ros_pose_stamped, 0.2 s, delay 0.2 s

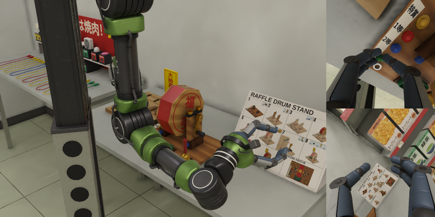R 433 -421 421, 97 25 -4, 15 -69 -71, 42, tips 0 -30 145, 12 29 147, -12 29 147. L 139 417 73, -1 -1 -100, 94 -35 0, 5, tips 0 12 145, 12 -7 146, -12 -14 147. Base. Camera 43 -1184 905, 12 90 -43, 99 -15 -3
right_pose: {position: {x: 0.4332, y: -0.4215, z: 0.4205}, orientation: {x: -0.696, y: 0.193, z: -0.600, w: 0.344}}
right_gripper: {position: 0.0422}
right_thumb: {thumb_x: 0.0000, thumb_y: -0.0305, thumb_z: 0.1450}
right_index: {index_x: 0.0115, index_y: 0.0286, index_z: 0.1466}
right_middle: {middle_x: -0.0115, middle_y: 0.0290, middle_z: 0.1469}
left_pose: {position: {x: 0.1388, y: 0.4172, z: 0.0733}, orientation: {x: 0.822, y: 0.570, z: -0.005, w: 0.002}}
left_gripper: {position: 0.0050}
left_thumb: {thumb_x: 0.0000, thumb_y: 0.0119, thumb_z: 0.1449}
left_index: {index_x: 0.0115, index_y: -0.0067, index_z: 0.1462}
left_middle: {middle_x: -0.0115, middle_y: -0.0136, middle_z: 0.1466}
base: {forward: 0.0000, left: 0.0000, turn_left: 0.000}

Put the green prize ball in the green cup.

right_pose: {position: {x: 0.4331, y: -0.4216, z: 0.4205}, orientation: {x: -0.696, y: 0.192, z: -0.600, w: 0.344}}
right_gripper: {position: 0.0420}
right_thumb: {thumb_x: 0.0000, thumb_y: -0.0304, thumb_z: 0.1451}
right_index: {index_x: 0.0115, index_y: 0.0286, index_z: 0.1465}
right_middle: {middle_x: -0.0115, middle_y: 0.0295, middle_z: 0.1470}
left_pose: {position: {x: 0.1483, y: 0.3818, z: 0.0411}, orientation: {x: 0.841, y: 0.541, z: -0.002, w: 0.002}}
left_gripper: {position: 0.0000}
left_thumb: {thumb_x: 0.0000, thumb_y: 0.0088, thumb_z: 0.1438}
left_index: {index_x: 0.0115, index_y: -0.0072, index_z: 0.1456}
left_middle: {middle_x: -0.0115, middle_y: -0.0078, middle_z: 0.1445}
base: {forward: 0.0000, left: 0.0001, turn_left: 0.000}
